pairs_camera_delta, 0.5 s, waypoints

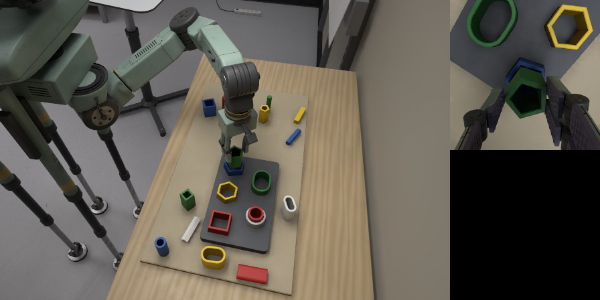R 30 0 890, 0 61 79, -91 32 -25, 44. Base. Camera 820, 0 -62 -79

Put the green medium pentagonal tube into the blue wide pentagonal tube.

position x=+0 y=+7 z=+11 rotation rx=+0.2 ry=+0.1 rz=-0.2 grip=-10
